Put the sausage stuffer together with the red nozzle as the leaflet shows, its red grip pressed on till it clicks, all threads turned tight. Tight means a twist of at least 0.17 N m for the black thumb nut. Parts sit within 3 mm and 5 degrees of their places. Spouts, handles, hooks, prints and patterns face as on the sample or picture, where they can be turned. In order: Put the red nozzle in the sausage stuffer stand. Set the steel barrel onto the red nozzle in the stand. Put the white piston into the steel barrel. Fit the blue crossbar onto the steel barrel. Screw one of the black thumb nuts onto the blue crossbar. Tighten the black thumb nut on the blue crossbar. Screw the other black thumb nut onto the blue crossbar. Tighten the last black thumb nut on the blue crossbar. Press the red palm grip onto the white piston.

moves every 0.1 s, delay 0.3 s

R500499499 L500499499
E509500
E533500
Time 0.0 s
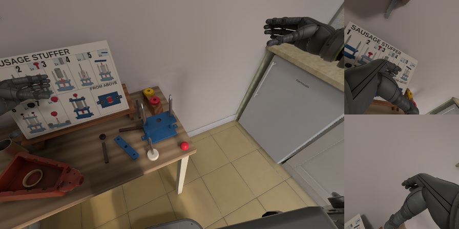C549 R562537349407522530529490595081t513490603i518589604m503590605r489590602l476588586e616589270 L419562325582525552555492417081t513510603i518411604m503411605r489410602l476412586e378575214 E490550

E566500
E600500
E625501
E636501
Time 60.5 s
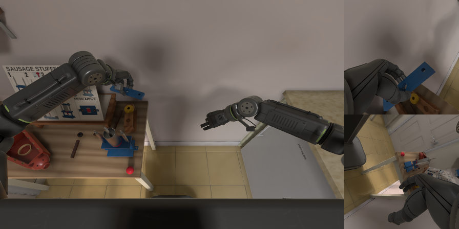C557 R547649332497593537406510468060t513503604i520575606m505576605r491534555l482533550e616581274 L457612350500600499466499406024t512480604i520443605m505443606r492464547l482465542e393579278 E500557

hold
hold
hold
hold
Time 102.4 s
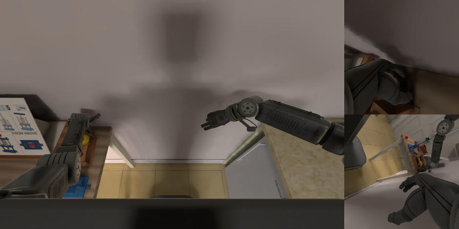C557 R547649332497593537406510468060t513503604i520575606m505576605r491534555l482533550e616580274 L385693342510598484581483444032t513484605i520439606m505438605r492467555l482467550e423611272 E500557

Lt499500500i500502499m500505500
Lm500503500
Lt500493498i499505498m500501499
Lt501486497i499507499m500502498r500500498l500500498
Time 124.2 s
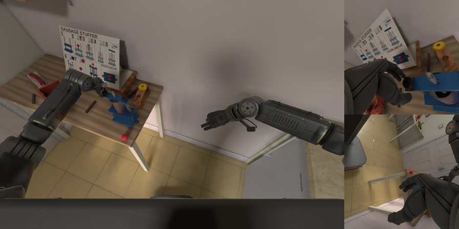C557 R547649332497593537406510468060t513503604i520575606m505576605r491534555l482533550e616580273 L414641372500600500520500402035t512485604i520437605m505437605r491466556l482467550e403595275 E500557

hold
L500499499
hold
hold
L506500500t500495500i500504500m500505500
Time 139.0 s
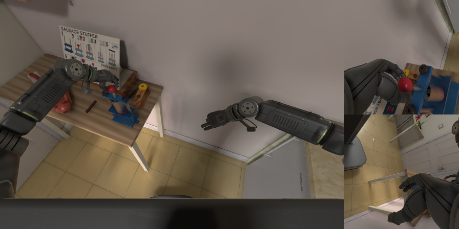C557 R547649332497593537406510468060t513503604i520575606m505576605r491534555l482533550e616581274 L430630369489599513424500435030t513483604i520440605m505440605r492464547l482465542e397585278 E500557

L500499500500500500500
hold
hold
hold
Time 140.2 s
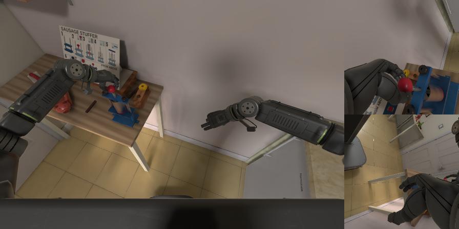C557 R547649332497593537406510468060t513503604i520575606m505576605r491534555l482533550e616580273 L431629368489598513424500435030t513483604i520440605m504440605r492464547l482465542e397585277 E500557

L500506499
L501506499
L501505499
hold
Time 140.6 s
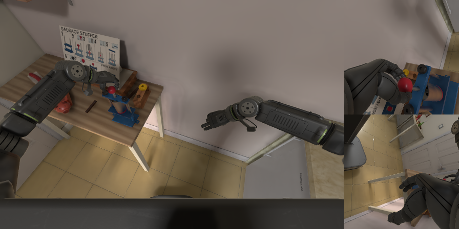C557 R547649332497593537406510468060t513503604i520575606m505576605r491534555l482533550e616580273 L430631368489598513424500435030t513483604i520440605m504440605r492464547l482465542e397586277 E500557

hold
L500499499
hold
hold
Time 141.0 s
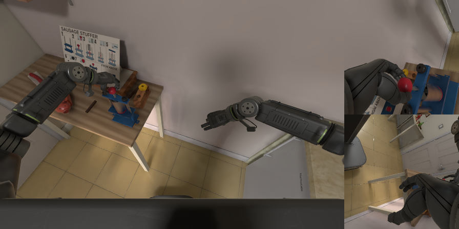C557 R547649332497593537406510468060t513503604i520575606m505576605r491534555l482533550e616581274 L431632368489598514424500435030t512483604i520440605m504440605r492464547l482465542e398587277 E500557

hold
hold
hold
hold
L501502498t502473491i498513497m500513495l500500501
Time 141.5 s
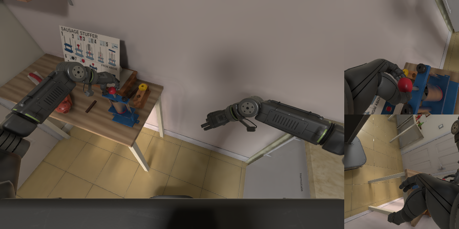C557 R547649332497593537406510468060t513503604i520575606m505576605r491534555l482533550e616581274 L431632368489598513424500435030t513483604i520440605m504440605r492464547l482465542e398586277 E500557

L501505498t503467488i498516496m500516494
L500507498t503466486i498518495m500517493
L500510499m500518493
L500512499500500501500t504466487
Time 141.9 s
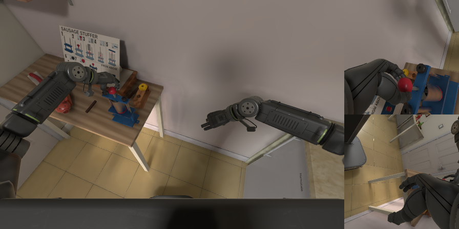C557 R547649332497593537406510468060t513503604i520575606m505576605r491534555l482533550e616580274 L431632368489598513424500435030t512482604i520440605m504440605r492464547l481465543e398586277 E500557

L500513499t505466487
L499514499
L499515500
L499515500
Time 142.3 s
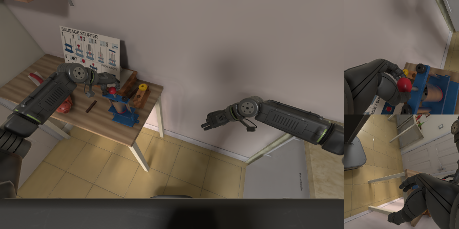C557 R547649333497593537406510468060t513503604i520575606m505576605r491534555l482533550e615581275 L430633369488598514424501435029t511482604i520441605m504440604r492464547l481465543e398587278 E500557

L499516499m500517494
hold
hold
hold
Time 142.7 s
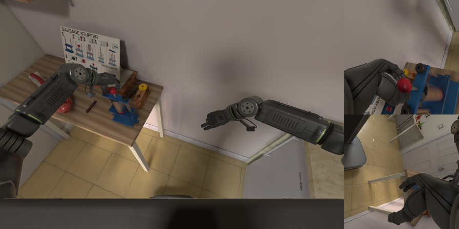C557 R547649333497593537406510468060t513503604i520575606m505576605r491534555l482533550e615581275 L430633370488598515424501435029t510483604i520442605m504441604r492464547l481465543e398587279 E500557

L499517500
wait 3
L498502501t505475493i499512497m501512497
L498502500t501492499i500503499m500504499
Lt500501500i500499500m500499500
Lt499501500i500499500
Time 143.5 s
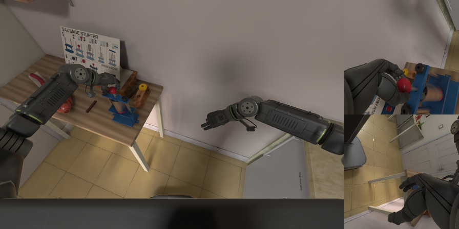C556 R547649333497593537406510468060t513503604i520575606m505576605r491534555l482533550e615581276 L430634370488598515424501435029t509483604i520442605m504441604r492464547l481465543e398588279 E500557

L499503497t500501500i500498500m500498500
L500499497t500501500i500497500m500497500
L500490498t501505500i500493501m500493501r500500501l500500501
L500480498t502505500m501492501r500501503l500501503
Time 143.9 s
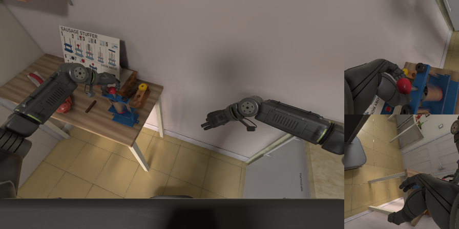C557 R547649332497593537406510468060t513503604i520575606m505576605r491534555l482533550e616581274 L431634369488598514424500435033t509486604i520441605m504440604r492464547l481465543e398587277 E500557

L501470494t502503500i500495500m501495501r500502506l501502505
L503464486t502500501l501501503
L505467469r500500503
L508474452i500499500m501501500r500500503l500500501
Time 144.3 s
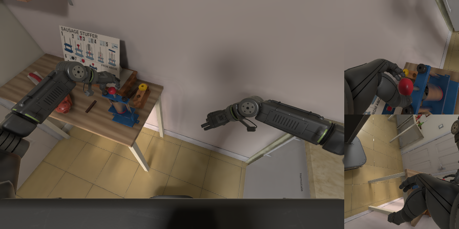C557 R547649332497593537406510468060t513503604i520575606m505576605r491534555l482533550e616580273 L431630368488598514424500435044t511490604i520434606m504432605r492465549l481465545e397586277 E500557

L508485440t501500500r500500502
L508493437l500500501
L506498445r500500501l500500501
L505498459
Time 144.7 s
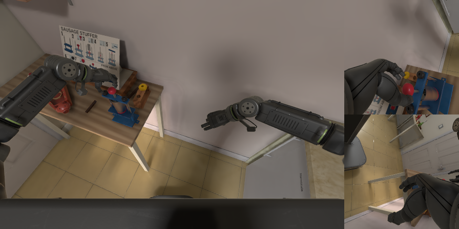C557 R547649332497593537406510468060t513503604i520575606m505576605r491534555l482533550e616580273 L432620358488598514424500435045t512490605i520432605m505432605r492466554l482466548e391582271 E500557

L503498475
Ll501501501
hold
L500500498
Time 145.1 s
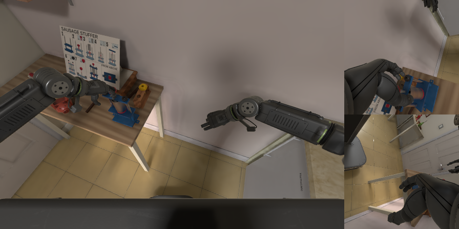C557 R547649332497593537406510468060t513503604i520575606m505576605r491534555l482533550e616581274 L435619342488598514424500435045t513490605i520432605m505432605r492466555l482466549e383577260 E500557

hold
hold
hold
hold
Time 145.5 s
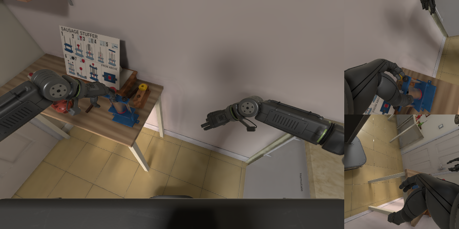C557 R547649332497593537406510468060t513503604i520575606m505576605r491534555l482533550e616581274 L435619340488598514424500435045t513490605i520432605m505432605r492466555l482467550e382576257 E500557

L500500498
hold
hold
hold
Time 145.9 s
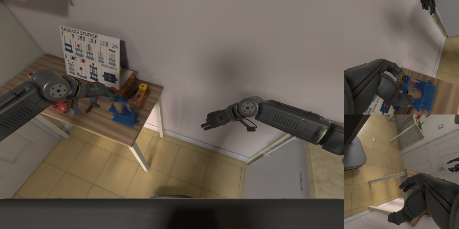C557 R547649332497593537406510468060t513503604i520575606m505576605r491534555l482533550e616581274 L435619340488598514424500435045t513490605i520432605m505432605r492466555l482467550e382576257 E500557

hold
hold
hold
hold
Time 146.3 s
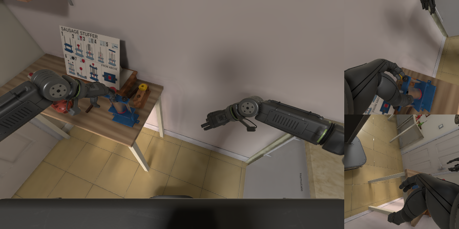C557 R547649332497593537406510468060t513503604i520575606m505576605r491534555l482533550e616581274 L435619340488598514424500435045t513490605i520432605m505432605r492466555l482467550e382576257 E500557

done
